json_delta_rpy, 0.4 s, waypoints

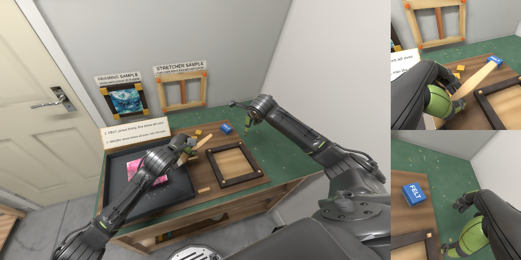R 484 -442 944, 0 1 -100, 72 -69 0, 72, tips 15 3 124, 24 90 126, 6 90 126, -10 40 66, -22 39 59. L 452 -158 948, 4 -59 -81, -99 11 -13, 15, tips 16 -31 124, 21 -63 125, 5 -60 125, -12 -57 121, -27 -84 110. Base. Camera 98 -34 1429, 66 -25 -71, -35 -94 0

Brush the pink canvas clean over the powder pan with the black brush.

{"right": {"position": {"x": 0.1, "y": 2.2, "z": -0.3}, "rotation": {"roll": 0.0, "pitch": 0.1, "yaw": 0.0}, "thumb": {"thumb_x": 0.0, "thumb_y": -0.5, "thumb_z": -0.4}, "index": {"index_x": 0.0, "index_y": 0.6, "index_z": -0.2}, "middle": {"middle_x": 0.0, "middle_y": 0.1, "middle_z": 0.0}, "ring": {"ring_x": 0.0, "ring_y": -0.1, "ring_z": 0.0}, "little": {"little_x": 0.3, "little_y": 0.0, "little_z": 0.1}}, "left": {"position": {"x": 23.5, "y": 58.7, "z": -18.1}, "rotation": {"roll": -0.2, "pitch": -0.6, "yaw": 0.4}, "grip": 0.00, "thumb": {"thumb_x": -0.2, "thumb_y": -35.0, "thumb_z": -16.2}, "index": {"index_x": -0.8, "index_y": 16.3, "index_z": -6.1}, "middle": {"middle_x": 0.4, "middle_y": 12.1, "middle_z": -5.8}, "ring": {"ring_x": 0.9, "ring_y": 5.4, "ring_z": -2.2}, "little": {"little_x": 0.5, "little_y": -0.1, "little_z": 0.0}}}
